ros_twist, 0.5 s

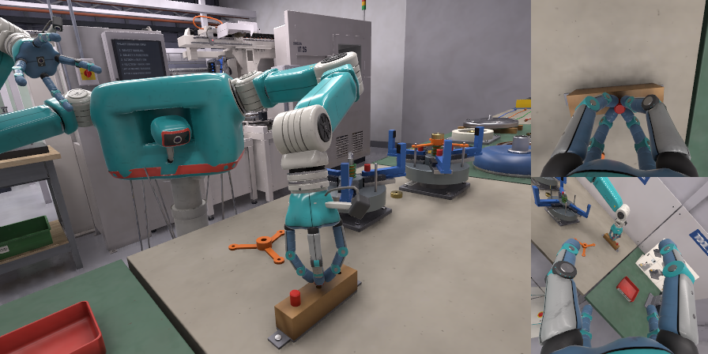R 368 -80 399, 40 79 -46, 85 -51 -15, 126, tips 0 -73 123, 72 0 123, 0 72 123, -72 0 123. L 588 400 62, 23 5 -97, 97 -8 23, 9, tips 0 12 122, 11 0 123, 0 -11 123, -11 0 123. Base. Camera 982 368 330, -96 -8 -27, -6 99 -9

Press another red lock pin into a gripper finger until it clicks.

right_twist: {linear: {x: 0.000, y: 0.000, z: 0.000}, angular: {x: 0.00, y: 0.00, z: 0.00}}
right_gripper: {position: 0.126}
right_thumb: {thumb_x: 0.000, thumb_y: 0.000, thumb_z: 0.000}
right_index: {index_x: 0.000, index_y: 0.000, index_z: 0.000}
right_middle: {middle_x: 0.000, middle_y: 0.000, middle_z: 0.000}
right_ring: {ring_x: 0.000, ring_y: 0.000, ring_z: 0.000}
left_twist: {linear: {x: -0.048, y: 0.017, z: 0.134}, angular: {x: -0.01, y: 0.03, z: 0.10}}
left_gripper: {position: 0.000}
left_thumb: {thumb_x: 0.000, thumb_y: 0.000, thumb_z: 0.000}
left_index: {index_x: 0.000, index_y: 0.000, index_z: 0.000}
left_middle: {middle_x: 0.000, middle_y: 0.000, middle_z: 0.000}
left_ring: {ring_x: 0.000, ring_y: 0.000, ring_z: 0.000}
cmd_vel: {linear: {x: 0.000, y: 0.000}, angular: {z: 0.000}}
